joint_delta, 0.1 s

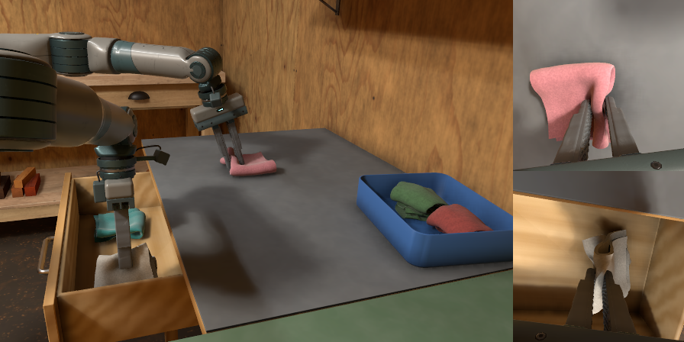R joints 95 29 -111 105 -93 80 76, 577 -166 734, 0 -17 -99, -1 -99 17, 11. L joints 90 8 -91 44 80 -74 -52, 873 89 822, 31 0 -95, -95 0 -31, 20. Torso joints 568. Base. Camera 566 -939 1203, 31 88 -35, 95 -32 3

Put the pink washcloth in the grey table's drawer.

R500500500500500500500498 L500498500497500500498495 B500500500
